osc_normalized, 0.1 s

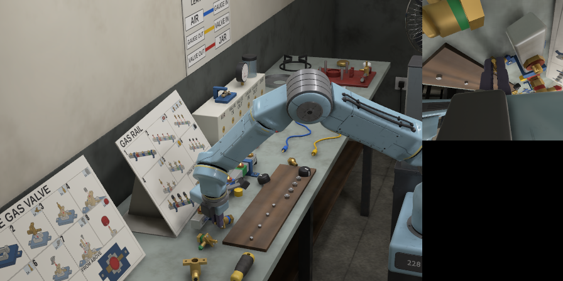R 186 -553 32, -29 -8 -95, -31 -94 17, 7. Base. Camera 1588 69 925, -84 -38 -39, -39 92 -5

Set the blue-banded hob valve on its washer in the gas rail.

[-0.004, 0.010, 0.038, -0.006, -0.013, 0.003, 1.00, 0.000, 0.000, 0.000]
